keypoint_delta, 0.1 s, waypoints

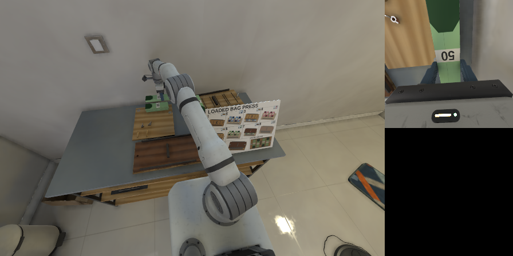R -212 626 750, 0 100 0, -15 0 99, 50. Base. Head -10 53. Camera 755, 0 80 60, 100 0 0

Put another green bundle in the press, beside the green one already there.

R610470491472500504528500492 B500500500 E501499
